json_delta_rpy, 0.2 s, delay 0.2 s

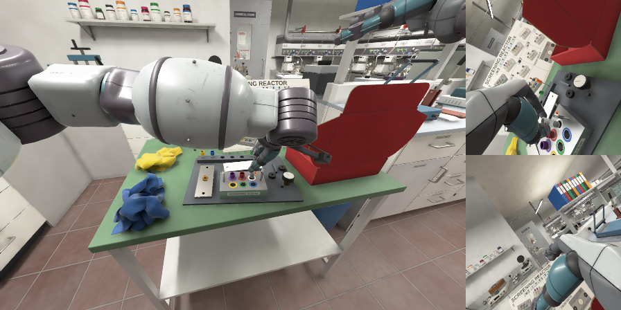R 650 -363 452, 78 57 -26, 62 -75 24, 119, tips 21 -14 152, 30 130 154, 6 130 155. L 656 -162 105, 23 35 -91, -89 44 -6, 3, tips 21 -41 153, 25 -73 155, 9 -56 78. Camera 265 -17 403, 83 -16 -54, -19 -98 0

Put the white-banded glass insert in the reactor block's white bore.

{"left": {"position": {"x": 0.1, "y": 0.3, "z": -5.1}, "rotation": {"roll": 0.0, "pitch": -0.2, "yaw": 0.0}, "grip": 0.00, "thumb": {"thumb_x": 1.2, "thumb_y": -0.1, "thumb_z": 0.0}}}
